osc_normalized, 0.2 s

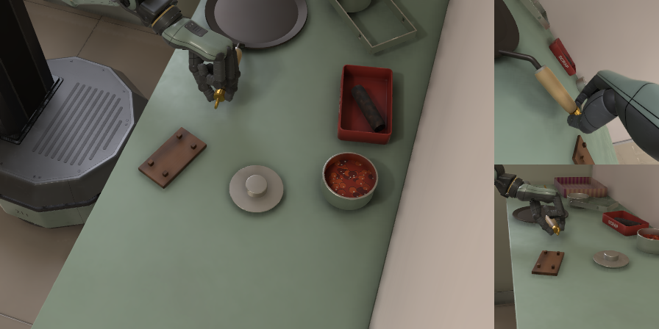R 660 -190 51, 33 -39 -86, 94 10 32, 8, tips 20 36 148, 21 73 150, 8 53 82, -13 48 73. Camera 1009 -949 1122, -19 49 -85, 93 36 0

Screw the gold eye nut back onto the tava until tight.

[0.006, 0.005, -0.002, -0.024, 0.317, -0.002, 1.00, -0.004, 0.006, 0.002, 0.000, 0.000, 0.000, 0.000, 0.001, -0.017, 0.000, 0.006, -0.013]
